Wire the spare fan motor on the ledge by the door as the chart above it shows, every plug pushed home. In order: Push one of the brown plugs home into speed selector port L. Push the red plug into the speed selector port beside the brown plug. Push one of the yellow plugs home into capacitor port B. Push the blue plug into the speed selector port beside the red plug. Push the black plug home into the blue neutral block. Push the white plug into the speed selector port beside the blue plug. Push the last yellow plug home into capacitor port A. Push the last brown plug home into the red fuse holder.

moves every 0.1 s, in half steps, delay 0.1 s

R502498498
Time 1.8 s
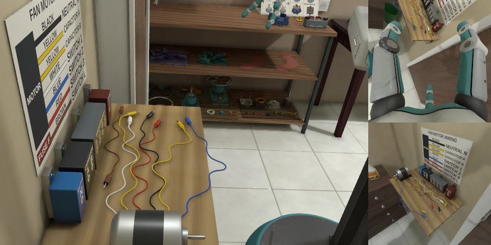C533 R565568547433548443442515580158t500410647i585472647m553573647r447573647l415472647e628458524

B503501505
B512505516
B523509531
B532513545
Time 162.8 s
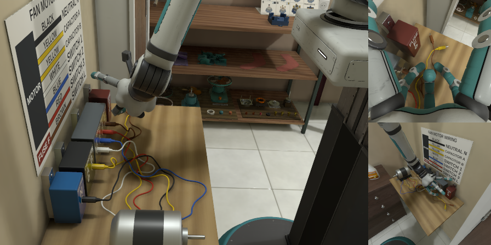C533 R471620455474568568579555475090t500381627i612464629m511515647r512483593l482494647e534488431

R505514544495536503500
R505514544495534503500
R507518544494534505500
R506518542494532505500
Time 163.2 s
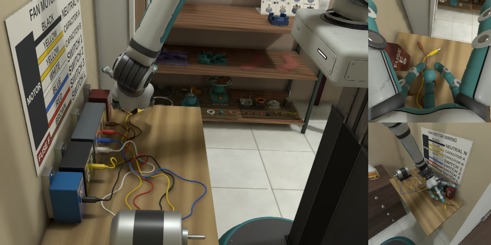C533 R473623464490570570570555455090t500381627i612464629m511515647r512483593l482494647e529492437

R506516535497526503500
R504512526497518501500
R503508518497512501500
R503504511499508502500
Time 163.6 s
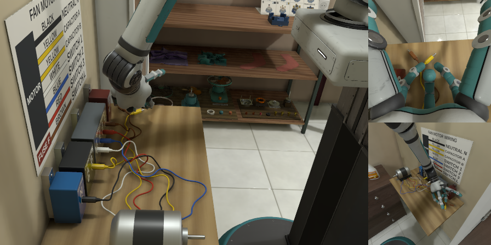C533 R474627472504573569556555438090t500381627i612464629m511515647r512483593l482494647e526496442

R502500507499504502500
hold
hold
hold
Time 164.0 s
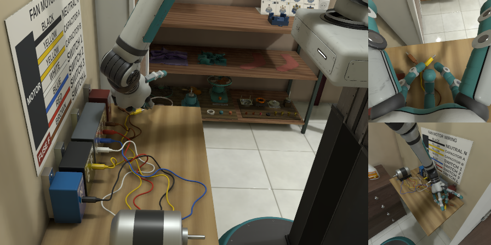C533 R474628473506573568553555436090t500381627i612464629m511515647r512483593l482494647e526497443

hold
R501508509498506499500
R501518517496510501500
R500522519496512501500
R501522517496510501500
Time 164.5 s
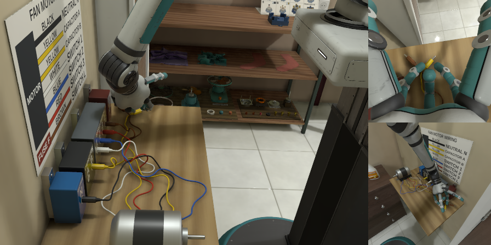C533 R474630475509574567550554433090t500381627i612464629m511515647r512483593l482494647e525499445

R503518511
R503514505
R501510503
R501506503
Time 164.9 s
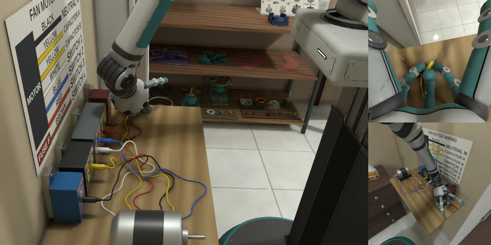C533 R474635477512575565547553430090t500381627i612464629m511515647r512483593l482494647e523503446

R501502503
R502500501l500501500
R504500499500490500500
R509500497502476501500
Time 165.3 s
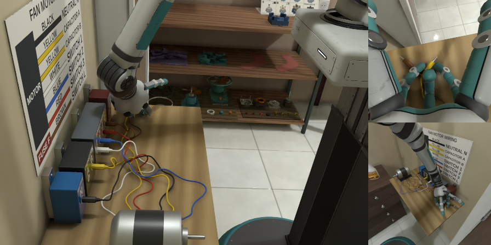C533 R474636477511575565548553430089t500381627i612464629m511515647r512483593l483494647e523503446

R514498496504468501500m499500500l500502500
R514498496504464499500m499501500l500503500
R514500494504464499500l500503500
R514500494504464501500l500503500
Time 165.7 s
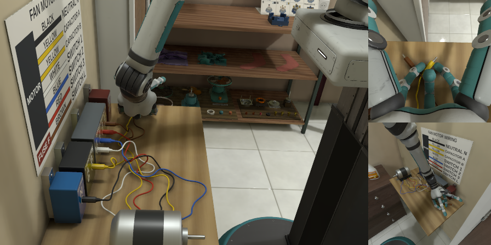C533 R476636476495573568564555446089t500381627i612464629m511515646r512483593l483494647e525499444

R516500495504464501500l500503500
R517498493504464501500m501501501l499503500
R519498491504464501500l498503501
R521500494503464503500
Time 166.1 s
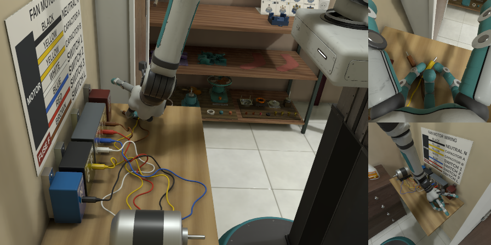C533 R478635474475571566575557467090t500381627i612464629m511515647r512483593l483495647e527495441

R519500493505466504500l497501501
R519500493504470501500m499499500l497500500
R516500497502476501500m499499499l496499500
R511500499501484503500
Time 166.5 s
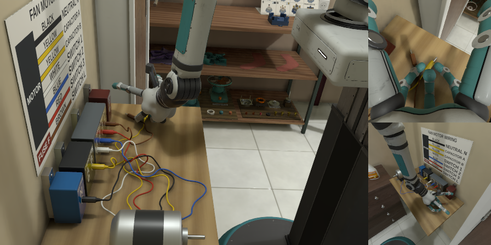C533 R481635472460569561580558486090t500381627i612464629m511515647r512483593l483495647e528493440

R506500500l497500500
Rl499501500
R502498501l500502500
Rl502503500
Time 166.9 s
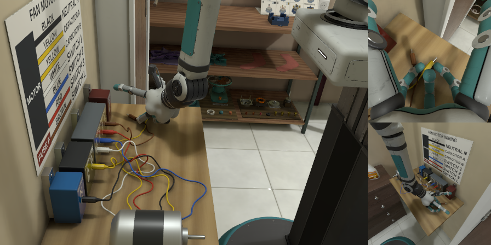C533 R483636471455568558580559492089t500381627i612464629m510514646r512483593l481493646e528493440

Rl504504500
Rl505504500
Rl505504500
Rm500500501l503503500
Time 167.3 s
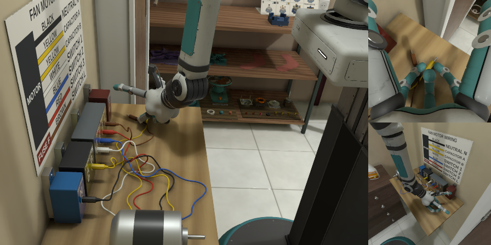C533 R483636471455568558580559492089t500381627i612464629m511515646r512483593l484496647e528493440

R501498503504508501500l500501499
R500498500505520504500m500500501l495499500
R499500497507528504500l495497500
R499500497509532505500m499500499l495497500
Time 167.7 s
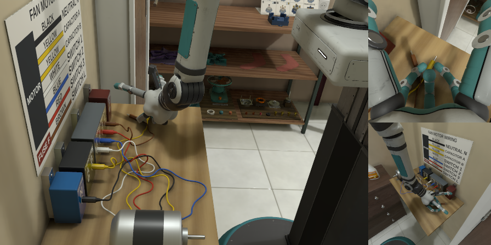C533 R482635471460566564578561486090t500381627i612464629m511515647r512483593l484496646e528494438

R499500497509534505500l497497500
R500500500508534502500l499499500
R500498500506534502500l501500500
R498498499506534502500
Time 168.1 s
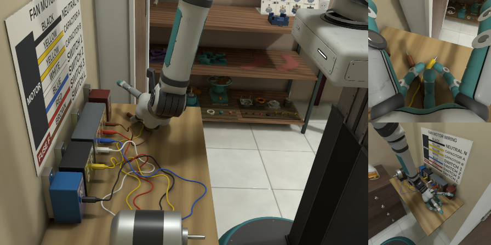C533 R482636471477561576571564470089t500381627i612464629m510515646r512483593l481493646e527500434

R498500499506534500500m501500500l501501500
R498500499506534500500
R498498499504532501500
R498498499502528501500
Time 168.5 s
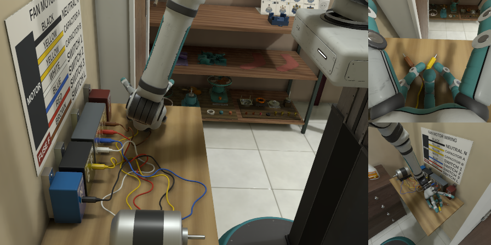C533 R482636470497557582560566456089t500381627i612464629m511515646r512483593l483494646e525507433

R500498500503520499500
R502500501502514501500
R501502503500508500500
R501506503500502500500
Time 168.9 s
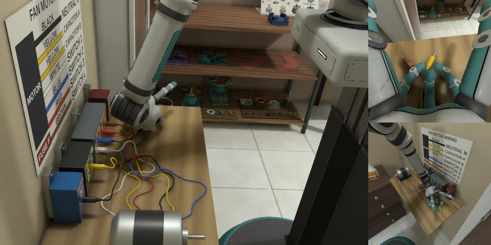C533 R482636470509556582553567449089t500381627i612464629m511515646r512483593l483494646e524511434

hold
Rm499501501l499501501
Rm497503501l498503502
Rm496504501l497504502
